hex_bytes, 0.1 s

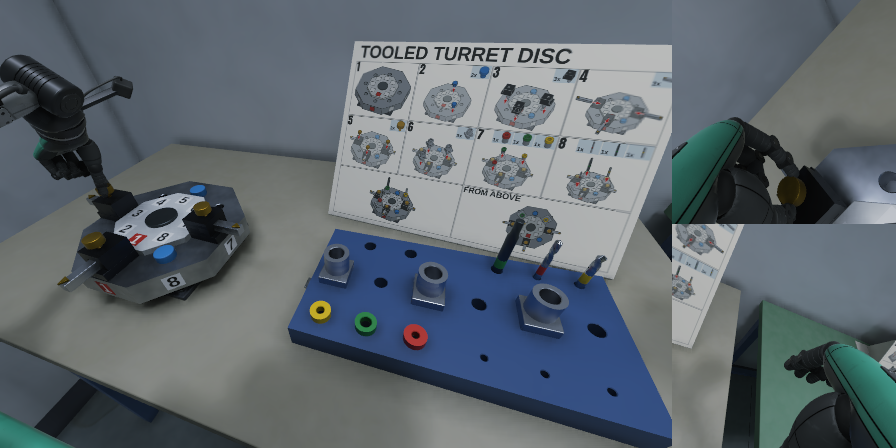R 473 79 85, -1 100 0, 67 0 74, 96, tips 15 -12 123, 21 106 124, 4 106 125, -13 107 122, -28 104 102. L -478 283 480, 0 100 0, 85 0 -53, 9, tips 5 -28 124, 24 -60 125, 7 -44 68, -10 -42 61, -22 -41 56. Base. Head 17 32. Camera 385, -3 64 76, 100 5 0

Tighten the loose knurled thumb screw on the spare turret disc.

800800800800800800000800800800800800800800800800800800800800800800800800800800800800FFF7FE7EA801800800800800800800800800800800800800800800800800800
